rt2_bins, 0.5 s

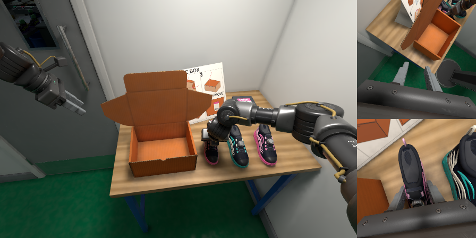R 622 -261 44, 44 -11 -89, -23 -97 0, 52. L 628 243 319, 16 -44 -88, -94 -34 0, 40. Base. Camera 131 -14 696, 71 -12 -70, -17 -99 0

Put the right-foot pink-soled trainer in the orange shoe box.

0 106 129 170 128 128 136 154 128 128 128 128 128 128 162 128 128 128
